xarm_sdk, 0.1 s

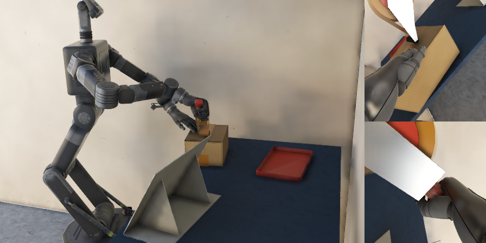R 593 -377 1017, 30 -55 -78, 95 26 18, 0, tips 38 65 101, 20 41 66, 6 40 65, -10 36 62, -22 34 59. L 470 -93 860, 13 -9 -99, -79 59 -15, 30, tips 56 -104 74, 27 -143 97, 4 -154 101, -17 -143 98, -40 -123 85. Base. Camera 610 -2192 1592, -6 95 -30, 100 5 -4
right.set_servo_cartesian([592.8, -377.1, 1016.5, 167.1, 36.8, 97.6])
right.set_gripper_position(0)
right.move_thumb(38.3, 65.4, 101.1)
right.move_index(20.5, 41.4, 65.6)
right.move_middle(5.7, 40.1, 64.8)
right.move_ring(-9.6, 35.7, 61.6)
right.move_little(-22.5, 34.1, 59.2)
left.set_servo_cartesian([469.7, -93.0, 860.0, -171.2, 0.4, -126.6])
left.set_gripper_position(263)
left.move_thumb(55.7, -103.7, 74.2)
left.move_index(26.8, -142.8, 96.7)
left.move_middle(4.3, -154.1, 100.6)
left.move_ring(-17.4, -143.4, 98.0)
left.move_little(-39.8, -122.7, 84.9)
base.move(0.0, 0.0, 0.0)

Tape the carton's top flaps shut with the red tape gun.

right.set_servo_cartesian([593.4, -376.0, 1015.3, 167.3, 37.3, 97.7])
right.move_thumb(34.1, 70.5, 98.5)
right.move_index(21.1, 45.2, 52.9)
right.move_middle(6.1, 46.1, 56.8)
right.move_ring(-10.6, 40.8, 49.7)
right.move_little(-22.8, 39.1, 44.2)
left.set_servo_cartesian([466.7, -90.7, 852.0, -173.7, 0.2, -126.6])
left.set_gripper_position(133)
left.move_thumb(55.7, -103.6, 74.3)
left.move_index(26.8, -143.8, 96.7)
left.move_middle(5.3, -141.1, 113.6)
left.move_ring(-16.7, -140.9, 100.6)
left.move_little(-39.9, -122.7, 85.0)
base.move(-0.2, 0.1, 0.0)
